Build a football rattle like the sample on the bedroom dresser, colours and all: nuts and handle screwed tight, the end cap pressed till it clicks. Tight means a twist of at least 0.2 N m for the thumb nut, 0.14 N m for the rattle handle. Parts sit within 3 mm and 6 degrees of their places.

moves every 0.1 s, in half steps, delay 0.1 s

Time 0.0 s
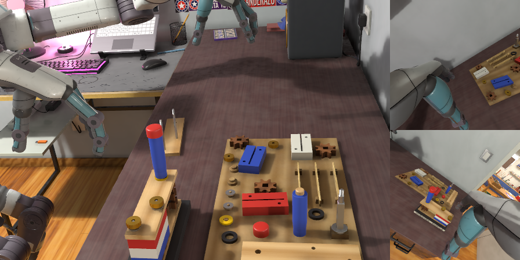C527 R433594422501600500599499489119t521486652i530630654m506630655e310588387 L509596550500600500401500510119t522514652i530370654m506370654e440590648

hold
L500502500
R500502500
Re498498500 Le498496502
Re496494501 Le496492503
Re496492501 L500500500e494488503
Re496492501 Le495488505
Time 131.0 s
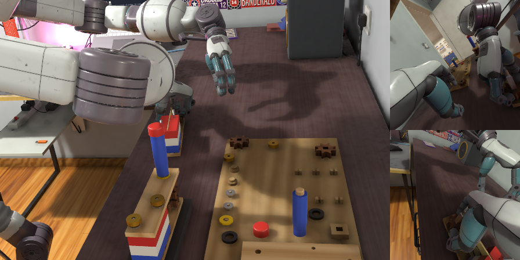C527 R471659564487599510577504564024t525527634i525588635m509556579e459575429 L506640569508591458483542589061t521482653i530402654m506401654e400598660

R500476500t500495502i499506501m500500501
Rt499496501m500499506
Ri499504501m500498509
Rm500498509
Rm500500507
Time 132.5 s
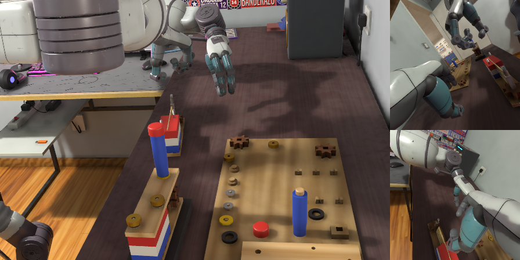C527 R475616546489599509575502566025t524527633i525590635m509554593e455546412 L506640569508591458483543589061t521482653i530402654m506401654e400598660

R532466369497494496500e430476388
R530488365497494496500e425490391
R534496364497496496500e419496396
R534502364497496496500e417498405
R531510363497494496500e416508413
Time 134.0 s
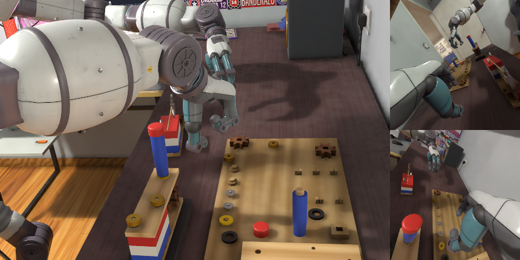C527 R499617448501600504565496576025t524527633i525590635m509554593e399547353 L506639569508591458483543589061t521482653i530402654m506401654e400598660

R515578422e478526490
R515576443499498496500e491520497
R509590458
R505592473
R503586483
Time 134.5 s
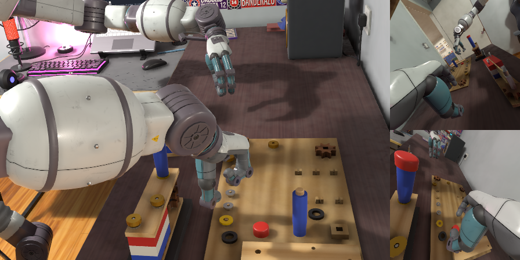C527 R503637432503600503563496577025t524527633i525590635m509554593e395553351 L506640568508591458483542589061t521482653i530402654m506401654e400598660

R500580490
R500570498e518518509
R500550500
hold
hold
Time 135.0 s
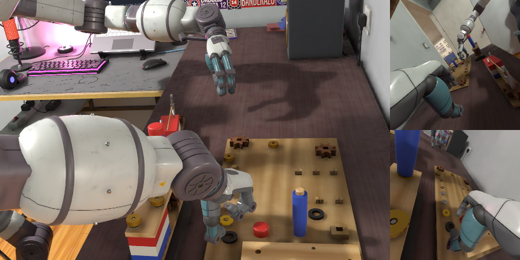C527 R503653430503600503564496577025t524527633i525590635m509554593e398558353 L506640569508591458483542589061t521482653i530402654m506401654e400598660

hold
hold
hold
R500520500
R500538500500498500500
R498544500
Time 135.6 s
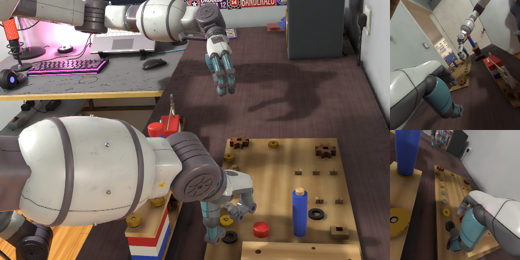C527 R503654430503600503564496577025t524527633i525590635m509554593e398559353 L506639569508591458483542589061t521482653i530402654m506401654e400598660

R500532500
R500516502
hold
hold
hold
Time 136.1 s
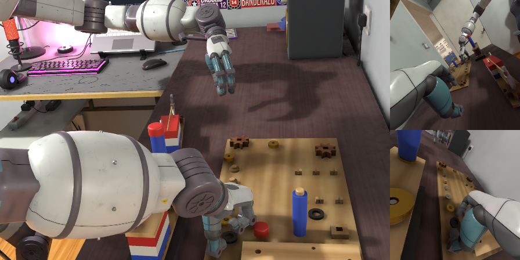C527 R503661430503600503563496578025t524527633i525590635m509554593e399562354 L506639569508591458483542589061t521482653i530402654m506401654e400598660

Rt500501501i500499501
Rt500504501i500495501
Ri500495500
Rt500504500i500495500
Ri501495500
R500504500t500502500i500495500
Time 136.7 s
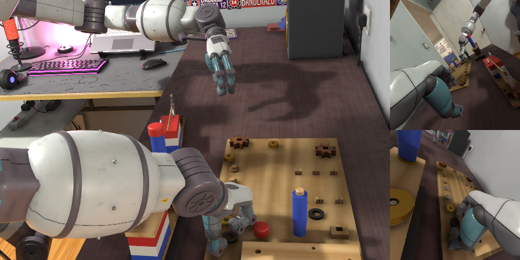C527 R503661430503600503563496578019t524530633i525585635m509554593e399562354 L506639569508591458483542589061t521482653i530402654m506401654e400598660

Rt500502500i500495500
Rt500503500i500495500
Rt500504500i500495500
Rt501500500i500499499m500500499
Rt501502499i501498498m500500496
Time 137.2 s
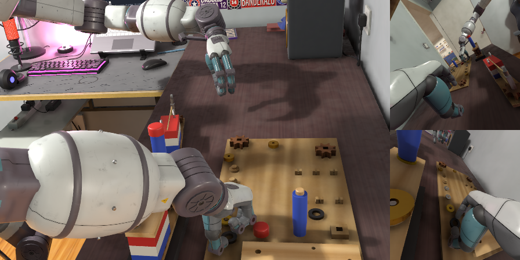C527 R503661430503600503563496578014t524533633i526579636m509554593e399562354 L506639569508591458483542589061t521482653i530402654m506401654e400598660

hold
Rt501503499i501496499m500500496
Rm500500496
Rm500500496
Rt500502500m500500496
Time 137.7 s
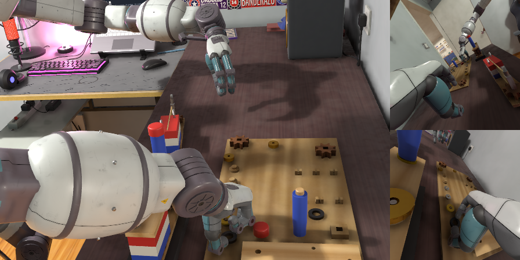C527 R503661430503600503563496578013t525534633i526580635m509554588e399562354 L506639569508591458483542589061t521482653i530402654m506401654e400598660

hold
Rm500500496
R500498498
R500488498
R500468500
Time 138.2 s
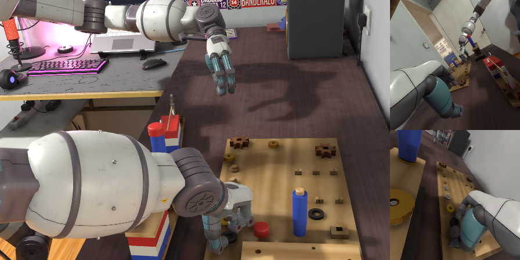C527 R503660430503600503563496578012t525534633i527579635m509555582e399562354 L506639569508591458483542589061t521482653i530402654m506401654e400598660

R500442502i500496499m500501499e491476493
R499416508i500497499m500500501e488466492
R495394521500502500500m500500502e484462491
R487398553502506500500m500500503e489468494
R481420589500508502500e511474504
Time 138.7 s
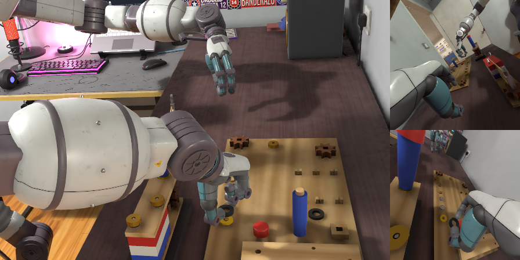C527 R503642433504600503564495577012t525534634i526579635m509555583e396556352 L506639569508591458483543589061t521482653i530402654m506401654e400598660

R473454616500510502500e533482515
R471474629500510502500e549490524
R470486633500510500500i501496499e558494531
R470490633500510500500t500503498m500500499e565498536
R468494631502512500500m500500498e570506543
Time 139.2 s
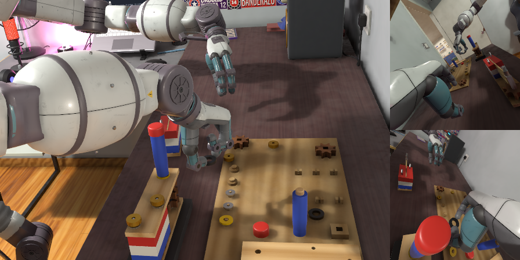C527 R496632462503600503570496571012t525534634i526578636m509555584e404551356 L506639569508591458483542589061t521482653i530402654m506401654e400598660

R468494631502512500500e573514548
R470494633500512500500m500500498e581516557
R470494633500512500500e587518568
R470494633500512500500e588520574
R468492633500510498500e590522586
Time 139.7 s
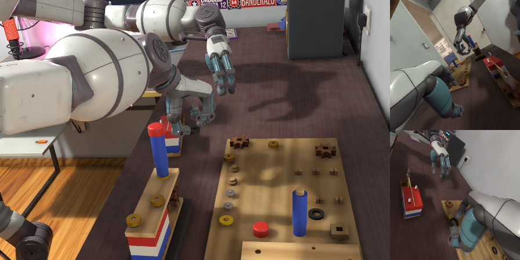C527 R488631492503600503577496564012t525535633i526579636m509555581e423554369 L506639569508591458483542589061t521482653i530402654m506401654e400598660

R470492633500510498500e589520596
R468494631500512498500e587522603
R470492631502512498500e582522614
R468496631500512500500e580520622
R470494633500510500500e575514631
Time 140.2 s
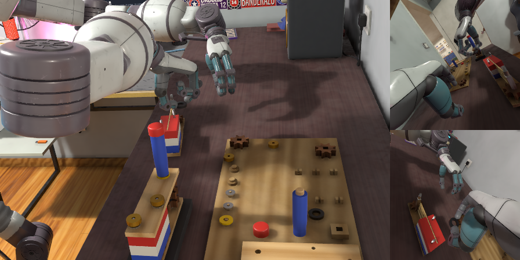C527 R479629528504600503583495555012t525535633i526579636m509555581e445559394 L506640569508591458483542589061t521482653i530402654m506401654e400598660

R470492633500510498500e566514639
R469500629500510498500e556518639
R472510620500510498500e543524635
R477530591500508500500e528530605
R486544551e510534561
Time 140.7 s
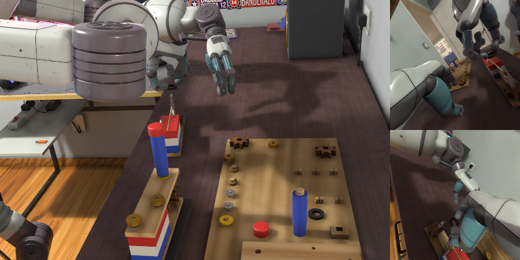C527 R472630560504600502588495547012t525535633i526579636m509555581e460564428 L506640569508591458483542589061t521482653i530402654m506401654e400598660

R497544517e500532522
R498524500t499502499e497520505
R500506498t499501499i500497498m500500501e500504498
Rm500500502
Rm500500503
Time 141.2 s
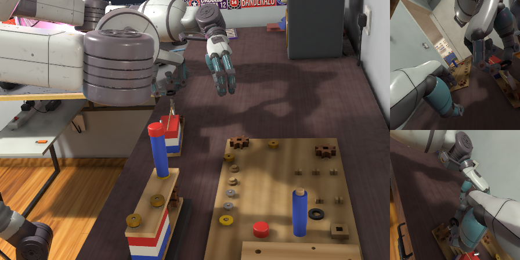C527 R471636564504600502588495546012t524535633i526579636m509555582e461569436 L506639568508591458483542589061t521482653i530402654m506401654e400598660

hold
hold
hold
hold
R503502495500502498500
R505506493
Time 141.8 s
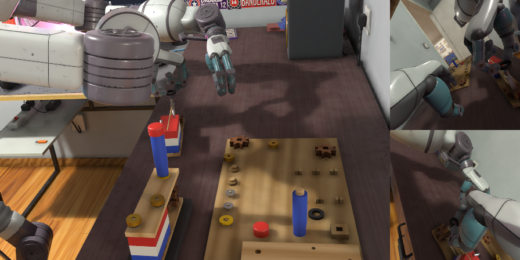C527 R471636564504600502588495547012t524535633i526579636m509555584e461569436 L506639569508591458483542589061t521482653i530402654m506401654e400598660

R503512493500500498500
R502516498
R500524500
R500530502
R498536500e497516505
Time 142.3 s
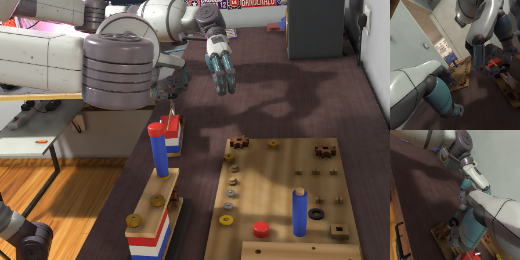C527 R472638563506600502589494546012t524535633i526579636m509555584e461571435 L506639569508591458483542589061t521482653i530402654m506401654e400598660

R500534500
R500534500
R500538500
R500536500
R500534500
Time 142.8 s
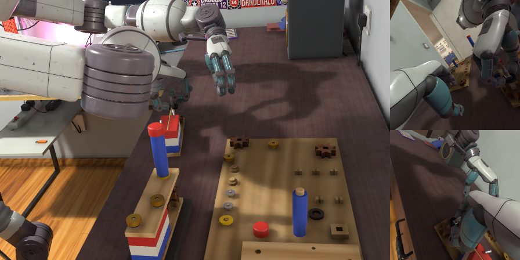C527 R471648563506600502589494546012t524535633i526579636m509555584e460576436 L506639569508591458483542589061t521482653i530402654m506401654e400598660

R500530500e497514507
R500528500
R500516500
hold
hold
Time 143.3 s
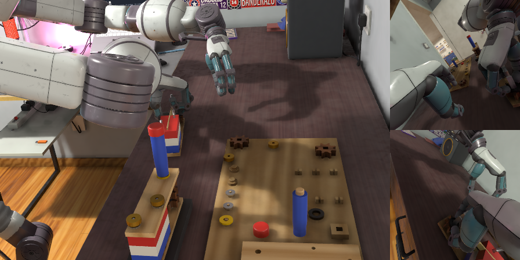C527 R472655563506600502589494546012t524535633i526579635m509555584e459580436 L506639569508591458483542589061t521482653i530402654m506401654e400598660

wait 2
Rt500501500i500498500
Rt501500500i500499500
Rt500499500i500501500
R500496500
R500472498t500498500i500502500
R502440498t500498500i500503500e508462499
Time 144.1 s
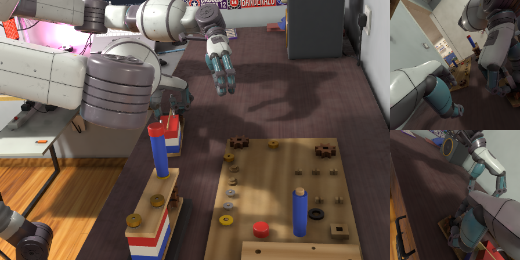C527 R471655563506600502589494546013t524534633i526580635m509555584e459580436 L506639569508591458483542589061t521482653i530402654m506401654e400598660

R503402495t500495500i499506500m500499504e511438496
R505380495t500492500i499509500m500499506e512424488
R510368486t500492501i499509499m500500507e508420478
R516370477500498502500t500495500e502420465
R529388455503496506500i499503500m500500503e489432437
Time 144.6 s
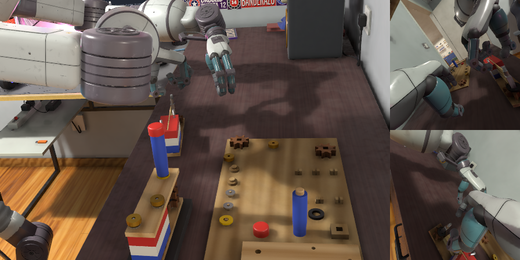C527 R472631561506600502588493546025t524526633i525589635m509554590e461566433 L506639569508590458483543589061t521482653i530402654m506401654e400598660

R542412436505496507500e477448411
R546458427507496507500e468480410
R545498431507496507500e468502418
R551530432507496507500e464520421
R565542428507496507500e460526422
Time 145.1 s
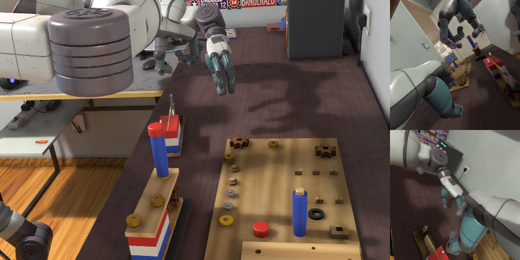C527 R481614547502600507587495549029t524524633i524592635m509554593e456556415 L506639568508591458483542589061t521482653i530402654m506401654e400598660

R582544423507496507500e462522429
R594548421507494507500e465520439
R607544425507496507500e472516454
R614538432507496507500e481512471
R617536439507496505500e492512489
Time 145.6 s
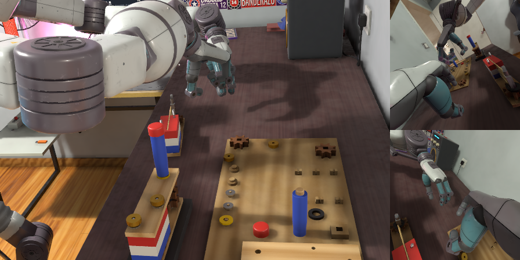C527 R502625529495599512585498552029t524524633i524592635m509554593e448561399 L506639568508591458483542589061t521482653i530402654m506401654e400598660

R620536443507498503500e500514502
R623532447507498503500e507516515
R625530448505498503500e513520528
R625530450505498503500e519526537
R624532453505498503500e522532547
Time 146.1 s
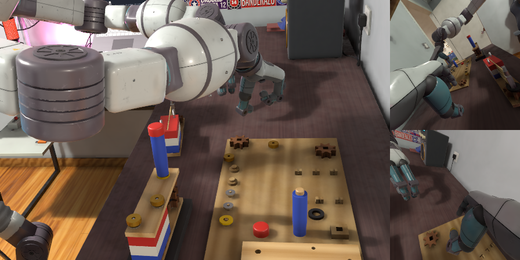C527 R532633515490598517583499555029t524524633i524592635m509554593e448564401 L506639569508591458483542589061t521482653i530402654m506401654e400598660

R623532451505498503500e524538559
R620530451504498501500e526540571
R601546461504498501500e525544577
R576562471
R544568484500500500500
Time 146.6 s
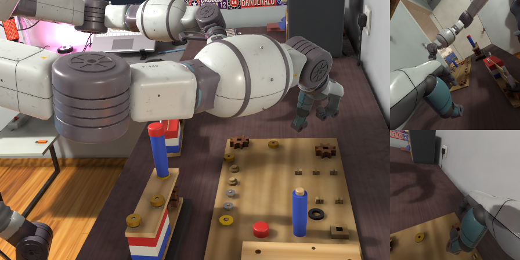C527 R561641504485597521582500557029t524524633i524592635m509554593e454574416 L506639569508591458483542589061t521482653i530402654m506401654e400598660

R517558495
R500536502
R498514502
hold
hold
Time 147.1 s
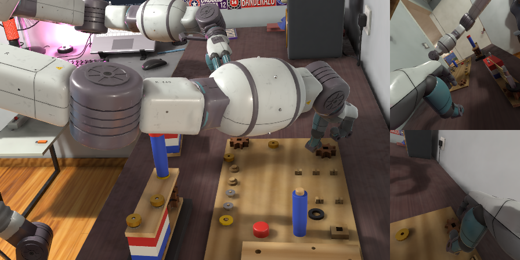C527 R567653502485597521582500557029t524524633i524592635m509554593e455581425 L506639569508591458483542589061t521482653i530402654m506401654e400598660

hold
hold
hold
R500518502
R503534504
R503540504
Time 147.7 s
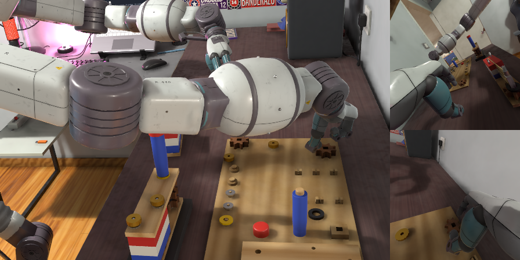C527 R567654502485597521582500557029t524524633i524592635m509554593e455581425 L506639569508591458483542589061t521482653i530402654m506401654e400598660

R502528502
R500514502
hold
R500500500
hold
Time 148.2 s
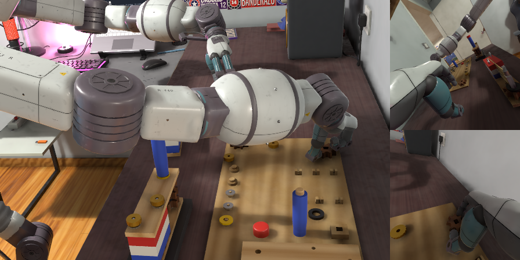C527 R568660502485597521582500557029t524524633i524592635m509554593e455585428 L506639569508591458483542589061t521482653i530402654m506401654e400598660

hold
Rt500503500i500496500
Rt500504500i501495500
Rt500504500i501495500
Rt500504500i501495500
Rt500500499i500499500
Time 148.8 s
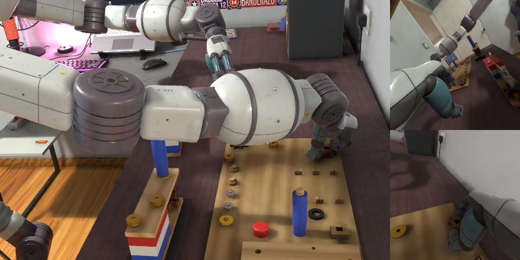C527 R568660502485597521582500557024t524527633i525588635m509554593e455585428 L506639569508591458483542589061t521482653i530402654m506401654e400598660

Rt500502499i500497498m500500498
Rt501505498i501494497m500499496
Rt501507499
Ri501493498m500500496
R500498500t500507498m500500496
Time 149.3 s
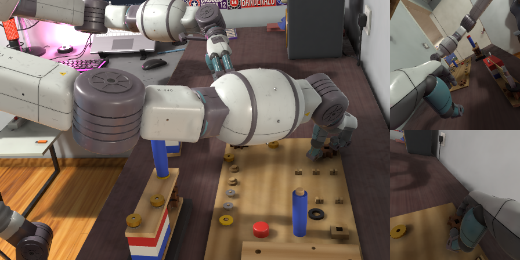C527 R568660502485597521582500557022t525528633i525587635m509553589e455585428 L506639569508591458483542589061t521482653i530402654m506401654e400598660

R500486500m500500496
R500466500m500500496e504478487
R496436503e504460473
R486412511i501493498m500500496e502448461
R456406528e495448446
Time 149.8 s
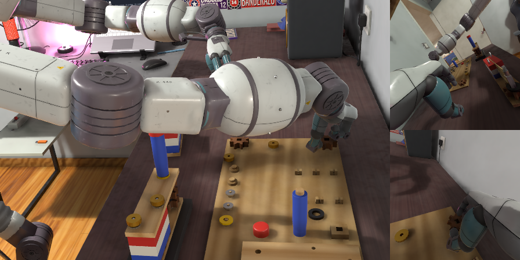C527 R567651503486597521582500557022t525528633i525587635m509554583e456581425 L506640569508591458483542589061t521482653i530402654m506401654e400598660

R427416547500498502500e485448438
R405434561502496502500m500501498e484454440
R398446566
R394452569500496502500
R394450569500496502500t499506498m500501499
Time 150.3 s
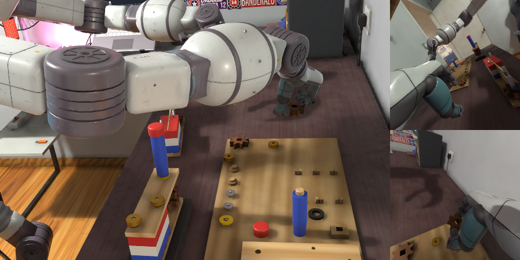C527 R547633515486597521581499558022t525528633i525587635m509555580e453569411 L506639569508590458483543589061t521482653i530402654m506401654e400598660

R394452569500496502500e494464479
R396450568500496502500e498462486
R394450571500496502500e501464494
R394452571500496502500e502470500
R394452569500496502500e505472505
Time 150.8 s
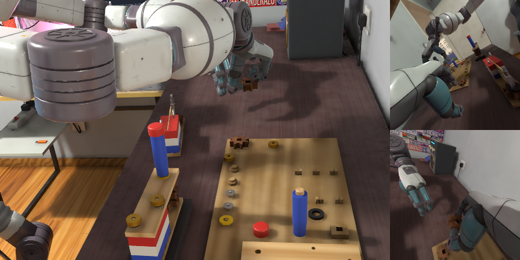C527 R520621532485597520580499560023t524528634i525587635m509555579e452560405 L506639569508591458483543589061t521482653i530402654m506401654e400598660

R396450568500496502500e508472513
R396454568500496502500e511474518
R396454570500496502500e515474528
R396466568500496502500e516482532
R400480566500496502500e516490536
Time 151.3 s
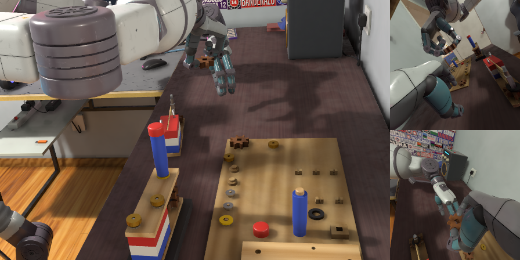C527 R497611547485597520578499562023t524528634i525587635m509555579e454553409 L506639569508591458483542589061t521482653i530402654m506401654e400598660

R409508560500496502500e517506538
R420536552e517524538
R438562541e512542533
R456574530500498500500e508546525
R472582517
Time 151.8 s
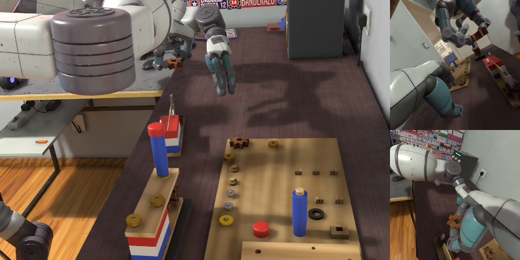C527 R474616562483597520577500564023t524528634i525587635m509555579e457556418 L506639569508591458483542589061t521482653i530402654m506401654e400598660

R483584509
R492570503
R496560501e494536503
R498536500
hold
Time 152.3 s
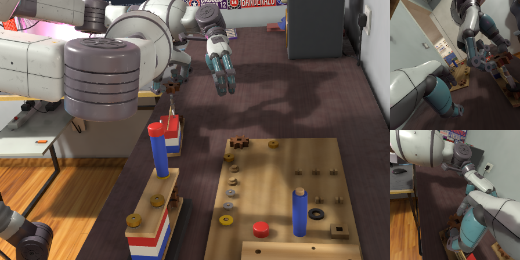C527 R471634564483597520576500565023t524528634i525587635m509555579e457568421 L506639569508591458483542589061t521482653i530402654m506401654e400598660

R500502500
hold
hold
R498506498491502497500
R496512499483506495500
R494524503485504496500
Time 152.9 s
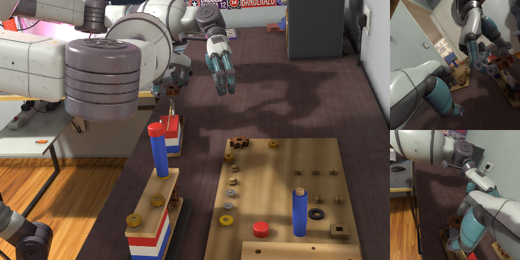C527 R471636563484597517577501564023t524528634i525587635m509555579e457568422 L506639568508591458483542589061t521482653i530402654m506401654e400598660

R496532503491502497500
R500538500
R502534498e499516504
R500528498e498512502
R498520500e498510500
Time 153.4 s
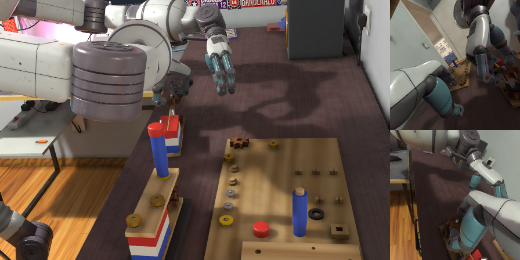C527 R470644563486598512578504562023t524528634i525587635m509555579e458571426 L506639568508591458483542589061t521482653i530402654m506401654e400598660

R498512502e500508500
hold
hold
hold
hold
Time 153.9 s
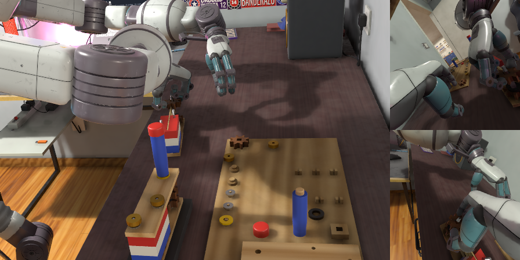C527 R470646564486598512578503562023t524528634i525587635m509555579e458572426 L506639569508591458483542589061t521482653i530402654m506401654e400598660

hold
R500520500
R500538500
R500544500
R500530500
R500516500
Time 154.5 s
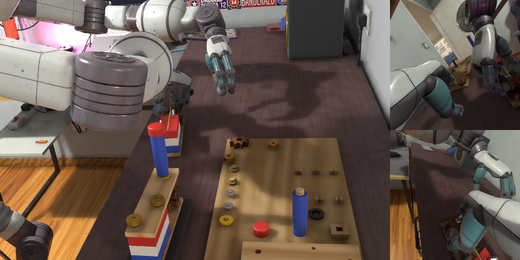C527 R470651564486598512578504562023t524528634i525587635m509555579e457576427 L506640569508591458483542589061t521482653i530402654m506401654e400598660

hold
hold
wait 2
Rt500503499i501497500
Rt499500500i500499500
Rt500499500i500501500
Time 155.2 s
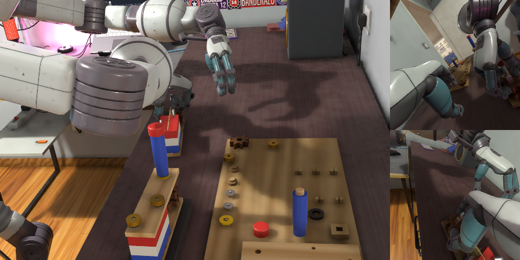C527 R470653564486598512578503562023t524528634i525587635m509555579e457578427 L506639569508591458483542589061t521482653i530402654m506401654e400598660

R500496500
R500486500t500498500i500502500e502486500
R500474500t500498500e504476497
R500478500t500495502i499506501m500500501
Rt500496501i499505501m500499506
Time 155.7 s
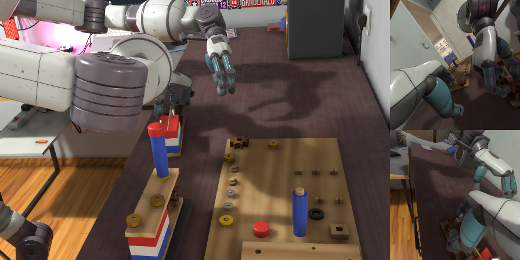C527 R470652564486598512578503562025t524527634i525589635m509555579e457575427 L506639569508591458483542589061t521482653i530402654m506401654e400598660

Rm500500507
Rm500500507
Rm500500507
R500482500t500504499i500496499m500499507
R502454498t500506499i500495499m500499504
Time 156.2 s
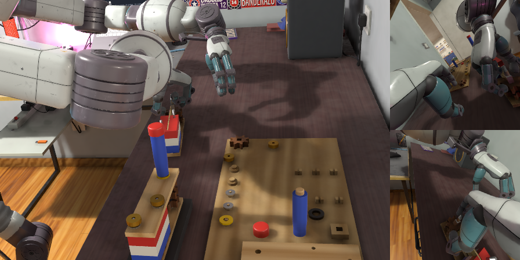C527 R470650564486598512578503562032t524522635i524594636m509555587e458575427 L506639569508591458483542589061t521482653i530402654m506401654e400598660

R507418491500502500500t500502499i500499499m500500503e506448485
R514394477500504500500i500498499e504428475
R527388455500508498500t500505498i501492497m500500498e495424458
R543402430498514498500t500499500i500499500m499500500e485430438
R557430407498518498500t500502499i500499500e473448425
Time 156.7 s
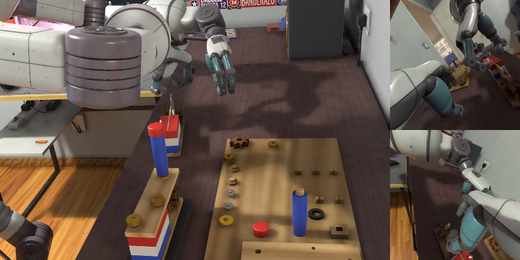C527 R473630559488598512580503560025t524526633i525588634m509554592e458562421 L506639569508590458483543589061t521482653i530402654m506401654e400598660

R567464393497520496500t500498501i499504502m500500502e466470419
R572492386495522497500e459488416
R570516385495522497500e459500424
R572522386495522497500i500501500e457504428
R570528389495522497500e461506438
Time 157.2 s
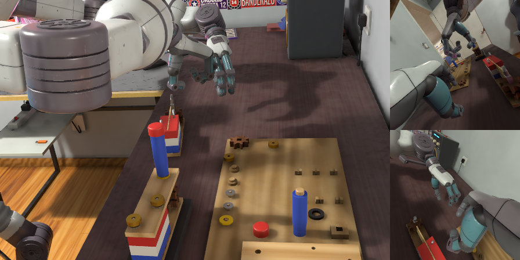C527 R489621534493599512589501545025t524527634i525589635m509554593e450555401 L506639569508591458483543589061t521482653i530402654m506401654e400598660

R570526389495522497500e459508440
R570526389495522495500e460506446
R570526387495522495500e464502453
R570530387495522495500e467504459
R570528387495524497500e470508465
